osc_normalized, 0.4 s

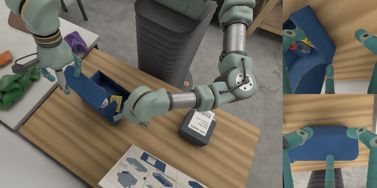R 655 -55 295, 24 -1 -97, -52 -85 -12, 68, tips 0 -42 147, 36 21 147, -36 21 147. L 577 136 104, -1 -29 -96, 3 96 -29, 98, tips 0 57 147, 50 -28 146, -49 -28 147. Base. Camera 711 298 731, -33 -26 -90, -60 80 -1

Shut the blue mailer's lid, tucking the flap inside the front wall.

[-0.006, -0.015, -0.002, 0.000, 0.000, 0.000, 0.04, 0.000, 0.000, 0.000, 0.000, 0.000, 0.000, 0.000, 0.000, 0.000, 0.003, -0.011, -0.004, 0.000, 0.000, 0.000, -0.38, 0.000, 0.000, 0.000, 0.000, 0.000, 0.000, 0.000, 0.000, 0.000, 0.000, 0.000, 0.000]
